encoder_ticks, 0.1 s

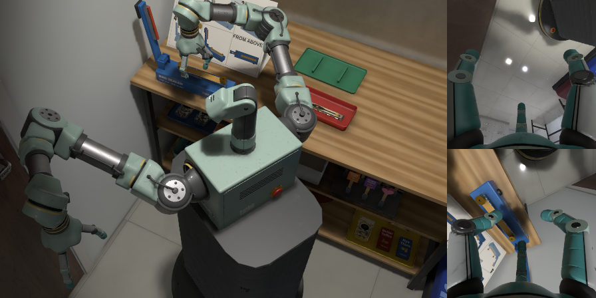R joints 103 28 -78 96 -127 136 138, 484 -121 997, 0 0 -100, 47 88 0, 74, tips 0 -45 147, 39 22 147, -38 23 147. L joints 116 31 45 124 10 125 58, 47 504 1051, 0 0 -100, 0 -100 0, 142, tips 0 82 147, 71 -41 147, -71 -41 147. Torso joints 242. Camera -587 496 2187, 49 -34 -80, -57 -82 1
3220,2367,1160,3137,601,3591,3620,74,0,-45,147,39,22,147,-38,23,147,3369,2401,2556,3464,2157,3474,2708,142,0,82,147,71,-41,147,-71,-41,147,242

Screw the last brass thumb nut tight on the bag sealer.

done
